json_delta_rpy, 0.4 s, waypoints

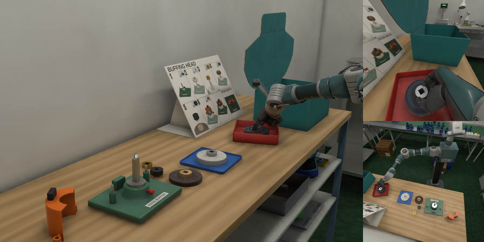R 460 -798 47, 55 -15 -82, -28 -96 -1, 18, tips 15 24 124, 15 69 125, 6 45 63, -10 43 56, -22 42 51. Base. Camera 160 743 538, 36 -89 -29, -93 -38 1

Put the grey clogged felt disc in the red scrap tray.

{"arm": {"position": {"x": 0.5, "y": 0.1, "z": -7.6}, "grip": 0.21, "thumb": {"thumb_x": -0.1, "thumb_y": -1.7, "thumb_z": 0.0}, "index": {"index_x": 0.0, "index_y": 1.2, "index_z": -0.1}, "middle": {"middle_x": 0.0, "middle_y": -0.7, "middle_z": -0.2}, "ring": {"ring_x": -0.1, "ring_y": 0.2, "ring_z": 0.0}, "little": {"little_x": 0.3, "little_y": 0.0, "little_z": -0.1}}, "base": {"forward": 0.0, "left": -0.2, "turn_left": 0.0}}
